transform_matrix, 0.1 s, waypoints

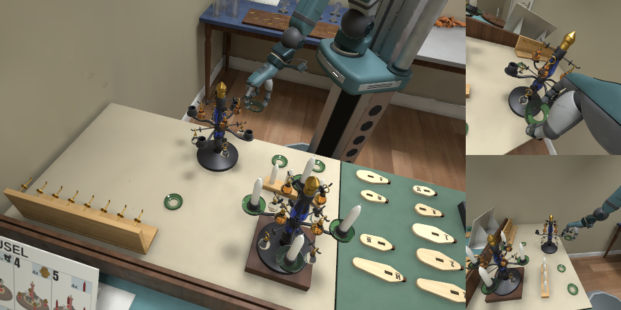R 501 195 177, 7 21 -98, 99 14 10, 34, tips 15 13 124, 15 78 125, 6 45 63. Base. Camera 833 932 785, -23 -64 -73, -96 26 8
matrix: -0.152 0.986 0.068 0.501 0.969 0.135 0.209 0.195 0.196 0.098 -0.976 0.177; gripper: 0.034; thumb: 0.015 0.013 0.124; index: 0.015 0.078 0.125; middle: 0.006 0.045 0.063
base: 0.000 0.000 0.000

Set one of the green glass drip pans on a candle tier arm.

matrix: -0.007 1.000 0.020 0.561 0.974 0.002 0.225 0.176 0.225 0.021 -0.974 0.208; gripper: 0.019; thumb: 0.016 0.029 0.123; index: 0.016 0.063 0.123
